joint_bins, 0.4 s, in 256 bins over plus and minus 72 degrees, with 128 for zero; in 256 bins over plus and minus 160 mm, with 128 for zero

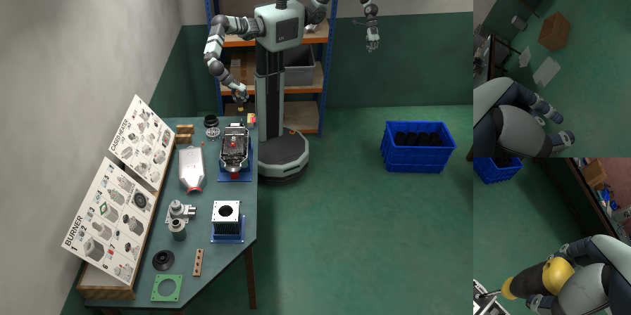R joints 138 46 -13 63 -35 -65 -77, 514 -461 1113, 6 -3 -100, 41 91 -1, 23, tips 13 20 105, 20 58 106, 5 52 104, -8 36 47. L joints 170 20 -24 121 -13 -16 -42, 456 328 1151, -1 1 -100, -95 30 1, 5, tips 13 -26 104, 13 -52 106, 5 -36 63, -9 -34 56. Torso joints 821. Base. Camera 1854 -951 2060, -70 23 -68, 38 92 -7

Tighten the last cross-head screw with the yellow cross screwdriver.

127 128 129 127 128 128 128 23 128 128 128 128 128 128 128 128 128 128 128 128 127 128 129 128 128 128 128 17 128 128 128 128 128 128 128 128 128 128 128 128 128 128 128 128
